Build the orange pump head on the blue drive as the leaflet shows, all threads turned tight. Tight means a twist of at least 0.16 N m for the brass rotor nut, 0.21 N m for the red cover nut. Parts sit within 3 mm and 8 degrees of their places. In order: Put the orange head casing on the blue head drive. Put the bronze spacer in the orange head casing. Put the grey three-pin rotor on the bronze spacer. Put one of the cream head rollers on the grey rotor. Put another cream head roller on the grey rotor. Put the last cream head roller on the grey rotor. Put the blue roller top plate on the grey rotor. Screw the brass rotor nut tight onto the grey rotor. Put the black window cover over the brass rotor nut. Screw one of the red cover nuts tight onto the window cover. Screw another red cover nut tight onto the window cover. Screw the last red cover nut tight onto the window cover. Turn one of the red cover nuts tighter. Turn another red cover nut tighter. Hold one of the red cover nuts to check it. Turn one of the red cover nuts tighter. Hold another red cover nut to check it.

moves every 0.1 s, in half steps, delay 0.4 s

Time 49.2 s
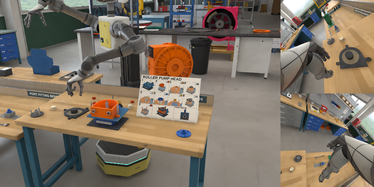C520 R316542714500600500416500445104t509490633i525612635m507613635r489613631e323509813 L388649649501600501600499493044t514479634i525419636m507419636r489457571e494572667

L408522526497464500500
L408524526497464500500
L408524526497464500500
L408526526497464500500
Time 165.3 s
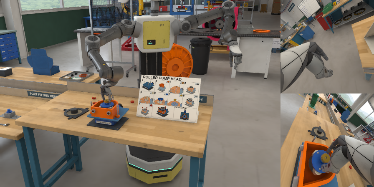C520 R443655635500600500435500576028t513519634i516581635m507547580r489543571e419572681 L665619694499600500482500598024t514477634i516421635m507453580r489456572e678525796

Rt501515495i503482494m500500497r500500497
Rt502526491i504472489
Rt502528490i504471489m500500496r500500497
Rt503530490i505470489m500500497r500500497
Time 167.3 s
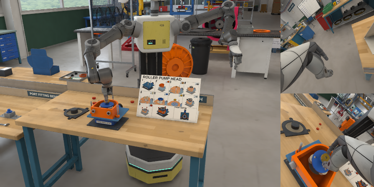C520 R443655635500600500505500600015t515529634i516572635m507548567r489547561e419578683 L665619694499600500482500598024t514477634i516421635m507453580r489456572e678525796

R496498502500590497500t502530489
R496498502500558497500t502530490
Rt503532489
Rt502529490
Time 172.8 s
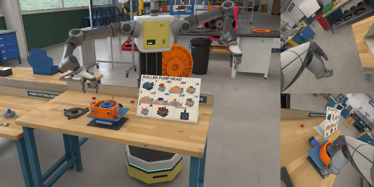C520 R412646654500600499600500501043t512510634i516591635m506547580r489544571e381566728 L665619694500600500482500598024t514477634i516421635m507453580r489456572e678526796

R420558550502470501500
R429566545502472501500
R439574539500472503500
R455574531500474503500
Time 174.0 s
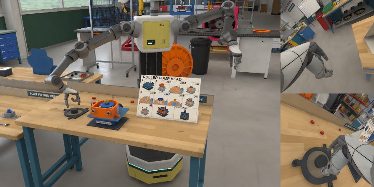C520 R375680676501600500586499551043t512510634i516591635m506547580r489544571e389588723 L665619694500600500482500598024t514477634i516421635m507453580r489456572e678526796

hold
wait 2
R502498501
hold
hold
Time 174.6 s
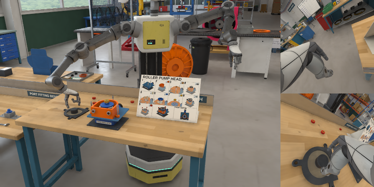C520 R375681676500600500586500552043t512510634i516591635m506547580r489544571e389589723 L665619694500600500482500598024t514477634i516421635m507453580r489456572e678526796

R502518501498500499500
R503534500
R502536501
R500528503
R500516503
hold
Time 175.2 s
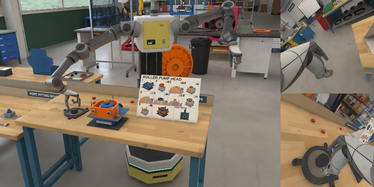C520 R376684675501600500586500551043t512510634i516591635m506547580r489544571e390591722 L665619694500600500482500598024t514477634i516421635m507453580r489456572e678526796

hold
Rt500502500i500498500
Rt501505500i500494500
Rt502508500i500491500
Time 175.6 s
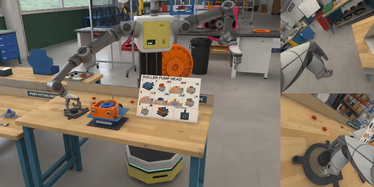C520 R376689675501600500586500551043t512510634i516591635m506547580r489544571e395597719 L665619694500600500482500598024t514477634i516421635m507453580r489456572e678526796

Rt502510500i500490500
Rt501508501i500490500
Rt499497500i500499500
Rt500507499i501490498m500500499r500500499
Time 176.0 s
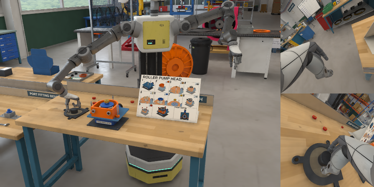C520 R376689675500600500586500552037t513513634i516587635m506547580r489544571e395597719 L665619694500600500482500598024t514477634i516421635m507453580r489456572e678526796

Rt501519496i502479495m500500496r500500497
Rt502527494i503473493
Rt502526494m500500497r500500497
Rt502529493i503471492m500500497r500500497
Rt502528493m500500497r500500497
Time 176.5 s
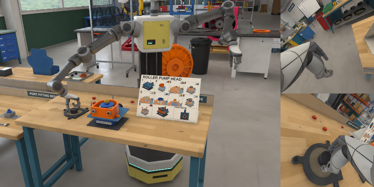C520 R376689675500600500586500552030t513518634i517581635m507547579r489544570e395597719 L665619694500600500482500598024t514477634i516421635m507453580r489456572e678526796

Rt502528493m500500497r500501497
Rt502528493m500500497r500501497
Rt502528493m500500497r500501497
R502494501t502528493m500500497r500501497
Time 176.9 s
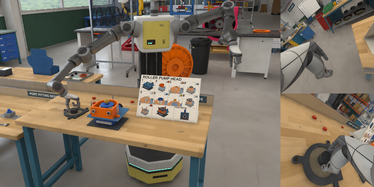C520 R376689675500600500586500552029t513519634i516580635m507547574r489544566e395597719 L665619694500600500482500598024t514477634i516421635m507453580r489456572e678526796

R502480501t502528493m500501497
R502464501500504500500t502528493r500501499
R502444501500514500500t502528493
R504426501500522500500t501528493
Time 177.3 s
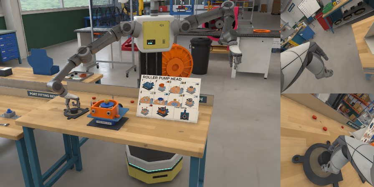C520 R376689675500600500586500552028t513519634i515580635m507547571r489545562e395597719 L665619694500600500482500598024t514477634i516421635m507453580r489456572e678526796

R511412498498528499500t501528493
R519406494498534499500t501528493
R527406487500536497500t501528493
R535410483500536497500t501528493
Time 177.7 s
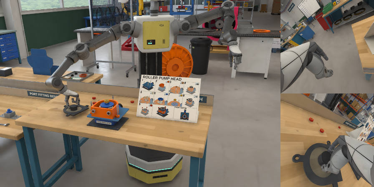C520 R376681675500600500589500546029t513519634i515580635m507548568r489546561e390591723 L665618694500600500482500598024t514477634i516421635m507453580r489456572e678525796

R544416478498536499500t501528493
R552422474498534499500t501528493
R561430468500534497500t500528493
R566438464500536497500t500528493
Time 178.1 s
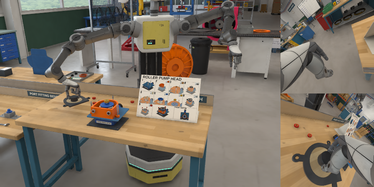C520 R380661673499600500597501522029t513519634i515580635m507548568r489546561e381575733 L665618694500600500482500598024t514477634i516421635m507453580r489456572e678526796

R571450461498536499500t500528493
R575458459498536499500t500528493
R579466457497534498500t500528493
R581474455497534498500t500528493
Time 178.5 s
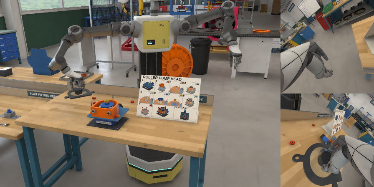C520 R392646666499600500600501496029t513519634i515580635m507548568r489546561e378561738 L665618694500600500482500598024t514477634i516421635m507453580r489456572e678526796

R581482455498536499500t500528493i505471492
R583488455498536499500t499528493
R585496453497536498500t499528493
R582502454497534498500t499528493
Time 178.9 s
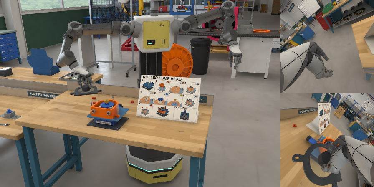C520 R408639656499600500595501470029t513519634i515580635m507548568r489546561e378554738 L665619694500600500482500598024t514477634i516421635m507453580r489456572e678526796

R581510455498534499500t499528493
R577514457497534500500t499528493
R566520464497528500500t499528493
R550522473498522499500t499528493
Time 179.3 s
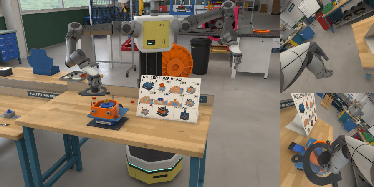C520 R426638646500600500584501446029t513519634i517580635m507548568r489546561e379555733 L665619694500600500482500598024t514477634i516421635m507453580r489456572e678526796

R528524486498516499500t499528493
R512520497497508500500t499528493
R503510502t499528493
R500500503t499528493
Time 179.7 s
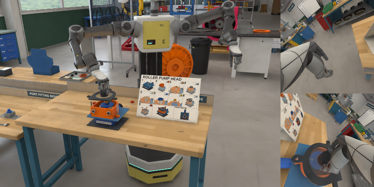C520 R441643637499600501569501428029t513519634i517580635m507548568r489546561e383559723 L665619694500600500482500598024t514477634i516421635m507453580r489456572e678525796

Rt499528493
Rt499528493
Rt499528493
Rt499528493
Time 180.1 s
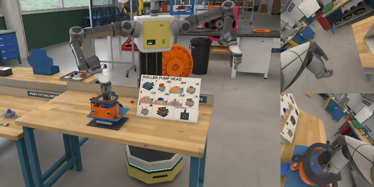C520 R444647635499600500565500424029t513519634i517580635m507548568r489546561e385561719 L665619694500600500482500598024t514477634i516421635m507453580r489456572e678525796

Rt499528493
R499500502496498502500t499528493
R497504500494496505500t499528493
R499508502495498504500t499528493i503472492
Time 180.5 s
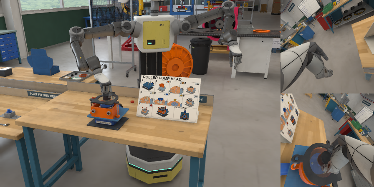C520 R444647635499600500565500424029t513519634i517580635m507548568r489546561e385561719 L665619694500600500482500598024t514477634i516421635m507453580r489456572e678525796

R500510503t499528493
R500512503499500502500t499528493
R499512502t499528493
R499512502t499528493
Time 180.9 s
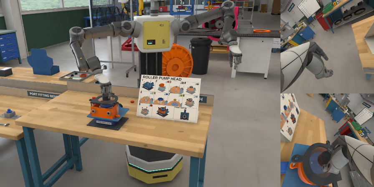C520 R443648635497600497567499425029t513519634i517580635m507548568r489546561e385562719 L665619694500600500482500598024t514477634i516421635m507453580r489456572e678525796

R500512503t499528493
R500510503t499528493
R500508503t499528493
Rt499528493
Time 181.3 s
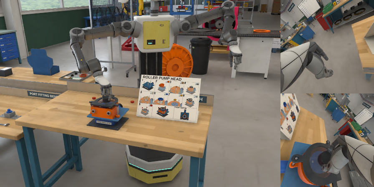C520 R443652635497600496567499425029t513519634i517580635m507548568r489546561e385563719 L665619694500600500482500598024t514477634i516421635m507453580r489456572e678525796

R499500502t499528493
Rt499528493
R500496503t499528493
Rt499528493
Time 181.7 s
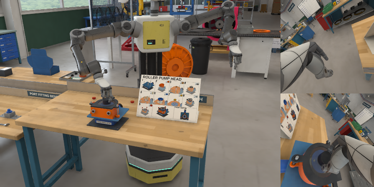C520 R443655635497600496567499425029t513519634i517580635m507548568r489546561e385566718 L665619694500600500482500598024t514477634i516421635m507453580r489456572e678525796

Rt499528493
Rt499528493
Rt499528493
R499498502t499522495i502478495
Rt500507499i501493499
Rt500499500i500501500
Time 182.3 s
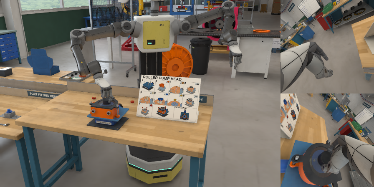C520 R443655635497600496567499425029t513519634i517580635m507548568r489546561e385566718 L665619694500600500482500598024t514477634i516421635m507453580r489456572e678525796

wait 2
Rt500499500i500501500
Rt500498500i500502500
Rt499494500i500507500m500499503r500499503
Rt499495500m500499507r500499506
Rt500497500m500498508r500499506
R500496503m500500507r500499506
R500482503t500501500m500500505r500499505
R499464504500498500500r500499503
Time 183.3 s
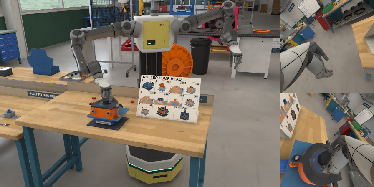C520 R443655635497600496567499425036t513514634i517585635m507548569r489546561e385566718 L665619694500600500482500598024t514477634i516421635m507453580r489456572e678525796

R498452509500488500500
R494448518501478498500i499498500m500500501r500500501
R485458534501470498500t501503500i500495500
R479474549501466498500t501507500i500495500
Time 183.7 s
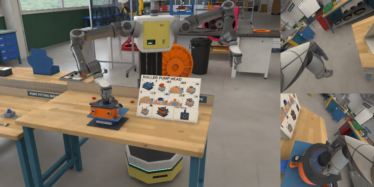C520 R443654635497600496567499425040t512511634i517589635m507547578r489544570e385565719 L665619694500600500482500598024t514477634i516421635m507453580r489456572e678525796

R475486557501464498500t501509500i500495500
R476496559501464498500i500495500
R476502559500464500500t500501500i500496500
R476506559502464501500t500501500
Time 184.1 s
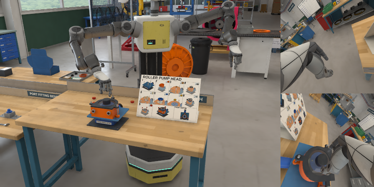C520 R442643639497600496577499436038t512513634i516587635m507547580r489544571e383560723 L665619694499600500482500598024t514477634i516421635m507453580r489456572e678525796

R476508559503464500500i500497500
R476510559503464500500t501510498i501489498m500500498r500500498
R475510557502464501500t500501500i499500500m500501500r500499500e494502515
R475510557502464501500
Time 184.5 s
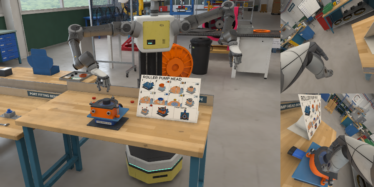C520 R437642651499600495591499460027t514521634i516581635m507547580r489544571e380558731 L665619694500600500482500598024t514477634i516421635m507453580r489456572e678526796

R476514559503464500500i499505501m500500501r500500501
R477514558503464500500
R475514557502464501500
R475516557502466501500
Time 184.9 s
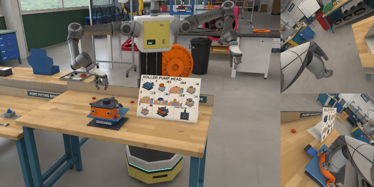C520 R432644663500600496599499486018t515526633i517574634m507547579r489544570e378556736 L665619694499600500482500598024t514477634i516421635m507453580r489456572e678526796

R478518556502466501500
R478518556502464501500
R475516557502464501500
R477516555502464501500
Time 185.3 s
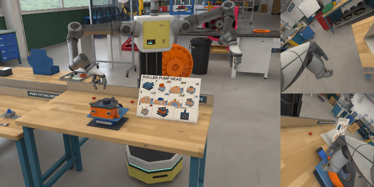C520 R426647676501600497599499514025t514522634i516579635m507547580r489543571e377555740 L665619694500600500482500598024t514477634i516421635m507453580r489456572e678526796

R478520556502464501500
R478520556502464501500
R478520556502464501500
R478520556502466501500
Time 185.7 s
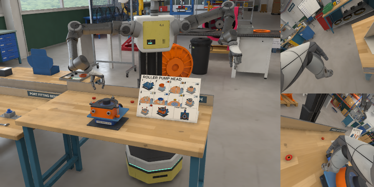C520 R422651688502600497592500540025t514522634i516579635m507547580r489543571e377553741 L665619694500600500482500598024t514477634i516421635m507453580r489456572e678526796

R479520555502466501500
R478522553502464501500
R478522553502464501500
R478522553502464501500
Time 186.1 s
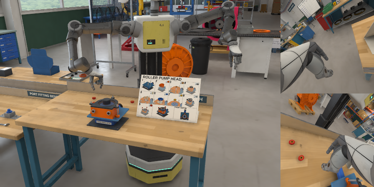C520 R417656700502600498577500564025t514522634i516579635m507547580r489543571e377553743 L665619694500600500482500598024t514477634i516421635m507453580r489456572e678526796

R478524553502464501500
R479524555502464501500
R479526555499464502500
R479526552499466502500
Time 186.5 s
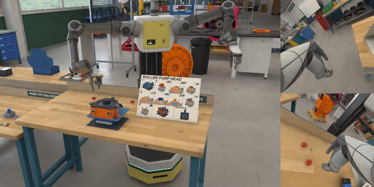C520 R412661712502600499557500582025t514522634i516579635m507547580r489543571e376552744 L665619694500600500482500598024t514477634i516421635m507453580r489456572e678526796

R480528550502466501500
R480530550502464501500
R481532548499464502500
R483534547499466502500
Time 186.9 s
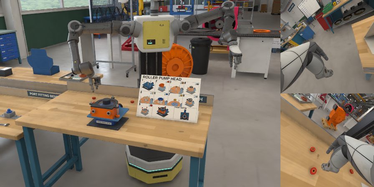C520 R407667723501600499532500595025t514522634i516579635m507547580r489543571e376553745 L665619694500600500482500598024t514477634i516421635m507453580r489456572e678526796

R483538542502466501500
R487540535502468501500
R493536520500478503500
R500530507
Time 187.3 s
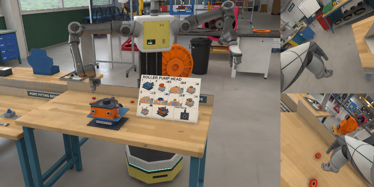C520 R403674734501600499505500600025t514522634i516579635m507547580r489543571e376555746 L665619694500600500482500598024t514477634i516421635m507453580r489456572e678526796

R500516503500498500500
R499504502
hold
hold
